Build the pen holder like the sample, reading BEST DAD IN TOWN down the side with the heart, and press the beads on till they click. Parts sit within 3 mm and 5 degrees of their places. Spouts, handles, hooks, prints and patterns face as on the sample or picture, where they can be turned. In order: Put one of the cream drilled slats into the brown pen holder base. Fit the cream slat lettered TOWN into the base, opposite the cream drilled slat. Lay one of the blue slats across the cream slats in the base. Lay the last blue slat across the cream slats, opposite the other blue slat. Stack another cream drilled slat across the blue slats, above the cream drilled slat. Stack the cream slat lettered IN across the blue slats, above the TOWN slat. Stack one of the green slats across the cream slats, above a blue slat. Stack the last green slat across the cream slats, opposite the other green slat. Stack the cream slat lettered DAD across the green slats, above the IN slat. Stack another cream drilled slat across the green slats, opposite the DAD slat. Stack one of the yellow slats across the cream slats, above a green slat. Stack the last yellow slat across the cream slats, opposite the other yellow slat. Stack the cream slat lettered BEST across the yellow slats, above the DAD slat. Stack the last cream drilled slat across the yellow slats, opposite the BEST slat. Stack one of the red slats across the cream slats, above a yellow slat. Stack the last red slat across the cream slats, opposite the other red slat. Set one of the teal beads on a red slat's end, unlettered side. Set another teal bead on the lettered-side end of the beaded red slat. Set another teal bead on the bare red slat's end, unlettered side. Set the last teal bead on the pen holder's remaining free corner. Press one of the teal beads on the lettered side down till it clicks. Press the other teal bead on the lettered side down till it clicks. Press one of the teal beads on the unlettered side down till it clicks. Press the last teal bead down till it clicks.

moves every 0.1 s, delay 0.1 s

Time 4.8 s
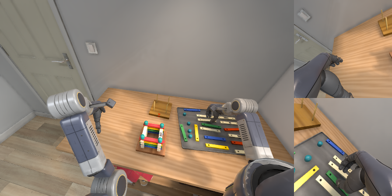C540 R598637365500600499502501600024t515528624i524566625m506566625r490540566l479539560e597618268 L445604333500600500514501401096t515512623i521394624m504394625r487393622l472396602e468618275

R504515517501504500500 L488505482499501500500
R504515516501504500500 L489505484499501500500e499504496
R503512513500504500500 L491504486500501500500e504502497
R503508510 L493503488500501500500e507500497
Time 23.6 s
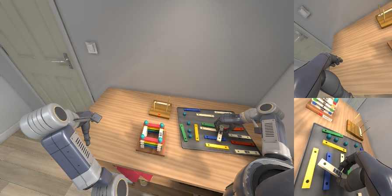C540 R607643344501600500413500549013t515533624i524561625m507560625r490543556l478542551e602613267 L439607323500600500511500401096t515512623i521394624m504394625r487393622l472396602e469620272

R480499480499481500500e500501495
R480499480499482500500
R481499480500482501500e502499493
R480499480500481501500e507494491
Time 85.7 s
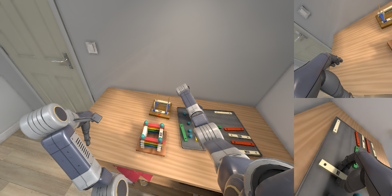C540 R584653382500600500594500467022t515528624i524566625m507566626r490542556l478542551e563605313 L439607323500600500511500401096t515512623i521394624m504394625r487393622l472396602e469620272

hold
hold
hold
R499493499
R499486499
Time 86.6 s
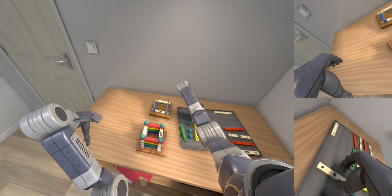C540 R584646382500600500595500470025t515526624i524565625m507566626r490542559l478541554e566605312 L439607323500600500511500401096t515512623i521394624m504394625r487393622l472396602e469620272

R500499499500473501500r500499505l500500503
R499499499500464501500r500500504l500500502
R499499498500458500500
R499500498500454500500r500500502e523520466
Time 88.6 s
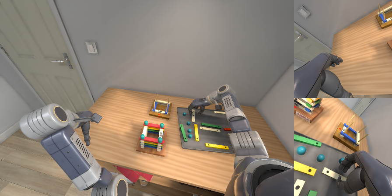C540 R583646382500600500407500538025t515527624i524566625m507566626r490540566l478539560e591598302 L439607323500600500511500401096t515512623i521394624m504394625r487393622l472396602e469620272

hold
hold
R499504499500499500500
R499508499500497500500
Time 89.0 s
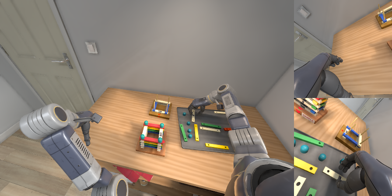C540 R583646382500600500407500536025t515527624i524566625m507566626r490540566l478539560e591598303 L439607323500600500511500401096t515512623i521394624m504394625r487393622l472396602e469620272

R499510499
R499511499500499499500
R499511499
R499508499
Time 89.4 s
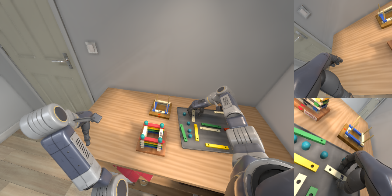C540 R583652382500600500406500533025t515527624i524566625m507566626r490540566l478539560e589598304 L439607323500600500511500401096t515512623i521394624m504394625r487393622l472396602e469620272

R499504499
hold
hold
Rt500505500i499497500m500496500
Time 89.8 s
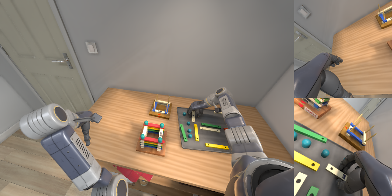C540 R583653383500600500406500533025t515527624i524566625m507566625r490540566l478539560e589598305 L439607323500600500511500401096t515512623i521394624m504394625r487393622l472396602e469620272

Ri499496500m500495500
Rt500506500i500496500m500495500
Rt500506500i500496501m500495500
Rt500506500i500496501 L499500499
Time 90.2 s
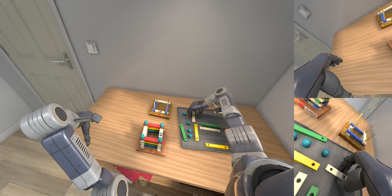C540 R583653383501600500406501533017t515530625i524562625m507561626r490540566l478539560e589598305 L439607323500600500511500401096t515512623i521394624m504394625r487393622l472396602e469620272

Rt500503499i500500499m500498499
R499501498t501511496i499497498m499496497r500500499l501500499
Rt501518494i499495497m499493496r500500497l501500497
Rt502522493i499492498m499491496
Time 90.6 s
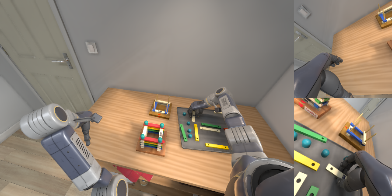C540 R583653383501600500406501533014t516532624i523561625m506560625r490540565l479539558e589598305 L439607323500600500511500401096t515512623i521394624m504394625r487393622l472396602e469620272

Ri499491497r500500497l501500497
Rt501520493m500490496r500500497l501500497
Rr500500497
Rr500500497l500500498
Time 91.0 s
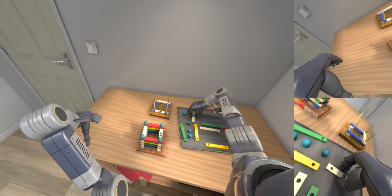C540 R583653383501600500406501533013t515533624i524561625m507560625r490540561l479539555e589598304 L439607323500600500511500401096t515512623i521394624m504394625r487393622l472396602e469620272

R499499498
R499492498r500501497l500501498e504496499
R498482499
R492468500501505500500
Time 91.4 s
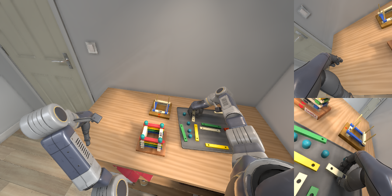C540 R583650382501600500406501533013t515533624i524561625m507560625r491540558l479540552e590597304 L439607323500600500511500401096t515512623i521394624m504394625r487393622l472396602e469620271

R485462500501510501500r499501499l500501499
R479468501500514501500
R476478503500517500500
R474484503500518500500r500501499l500501499
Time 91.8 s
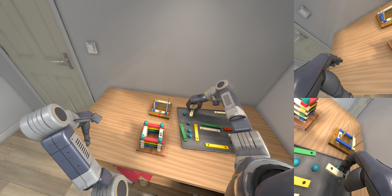C540 R575637384500600500414500551013t515533624i524561625m507560625r490541557l479541552e592601299 L439607323500600500511500401096t515512623i521394624m504394625r487393622l472396602e469620272

R474485503500518500500
R474485503500518500500e499506496
R474486502500518500500r500502499
R474486502500518501500
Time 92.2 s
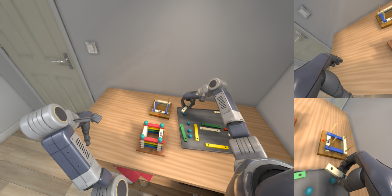C540 R564631386501600500431500572013t515533624i524561625m507560625r490542556l478542551e591605297 L439607323500600500511500401096t515512623i521394624m504394625r487393622l472396602e469620272

R474485503500518501500
R474485503500518500500
R474486503500518500500
R474487503500519500500
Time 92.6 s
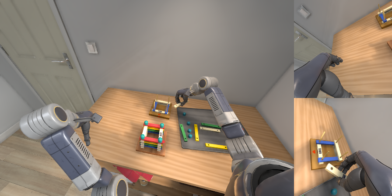C540 R553625388500600500453500588013t515533624i524561625m507560625r490543556l478542551e589606299 L439607323500600500511500401096t515512623i521394624m504394625r487393622l472396602e469620272

R474488503500519500500
R474489503500518500500
R474491503500518500500
R474494502500518500500
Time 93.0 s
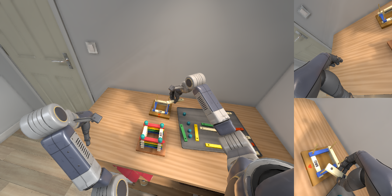C540 R542621390500600500479500598013t515533624i524561625m507560625r490543556l478542551e583604304 L439607323500600500511500401096t515512623i521394624m504394625r487393622l472396602e469620272

R474496502500518500500e484493515
R474497503501518500500e483492516
R474498503501518500500
R474499503500518500500
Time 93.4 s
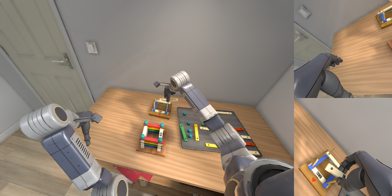C540 R531619391500600500506500600013t515533624i524561625m507560625r490543556l478542551e576602310 L439607323500600500511500401096t515512623i521394624m504394625r487393622l472396602e469620272

R475499503500518500500
R479500502500515500500
R484500501500511500500
R491499500500506500500
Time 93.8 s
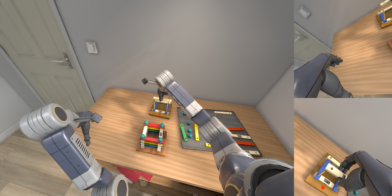C540 R522620393500600500528500596013t515533624i524561625m507560625r490543556l478542551e566599316 L439607323500600500511500401096t515512623i521394624m504394625r487393622l472396602e469620272

R497499499
hold
Ri499493498m499489495
hold
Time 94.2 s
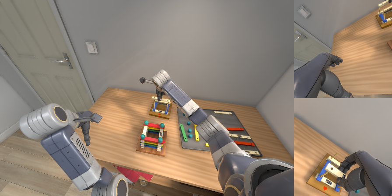C540 R521620393500600500530500595013t515533624i524561625m507560625r490543556l478542551e565599316 L439607323500600500511500401096t515512623i521394624m504394625r487393622l472396602e469620272

hold
hold
R501500499
hold
hold
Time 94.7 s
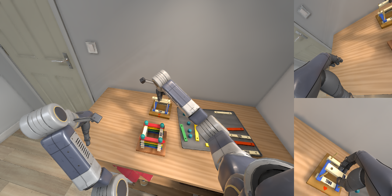C540 R522620393500600500530500596013t515533624i524561625m507560625r490543556l478542551e566599316 L439607323500600500511500401096t515512623i521394624m504394625r487393622l472396602e469620272

R499499498
hold
R500502498
R501508498500498500500
